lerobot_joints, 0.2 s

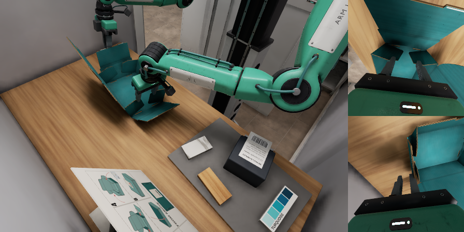R joints -14 12 14 113 23 -92 0, 397 -372 134, 19 11 -98, 11 99 13, 20. L joints 32 12 -75 87 41 -71 -28, 420 -86 88, -2 -28 -96, 99 -11 2, 59. Torso joints 902. Base. Camera 736 354 642, -46 -42 -78, -72 69 6
{"right_j1.pos": -13.7, "right_j2.pos": 11.9, "right_j3.pos": 14.3, "right_j4.pos": 113.3, "right_j5.pos": 22.8, "right_j6.pos": -92.2, "right_j7.pos": -0.2, "right_grip.pos": 18, "left_j1.pos": 32.0, "left_j2.pos": 11.8, "left_j3.pos": -74.9, "left_j4.pos": 87.4, "left_j5.pos": 40.7, "left_j6.pos": -71.4, "left_j7.pos": -28.5, "left_grip.pos": 54, "t1.pos": 902.1, "forward.pos": 0.0, "left.pos": 0.0, "turn_left.pos": 0.0}

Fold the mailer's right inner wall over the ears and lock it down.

{"right_j1.pos": -13.5, "right_j2.pos": 12.0, "right_j3.pos": 14.3, "right_j4.pos": 113.1, "right_j5.pos": 23.0, "right_j6.pos": -92.4, "right_j7.pos": -0.3, "right_grip.pos": 18, "left_j1.pos": 31.7, "left_j2.pos": 11.1, "left_j3.pos": -75.5, "left_j4.pos": 84.4, "left_j5.pos": 40.6, "left_j6.pos": -70.6, "left_j7.pos": -29.5, "left_grip.pos": 44, "t1.pos": 901.2, "forward.pos": 0.2, "left.pos": -0.1, "turn_left.pos": 0.0}
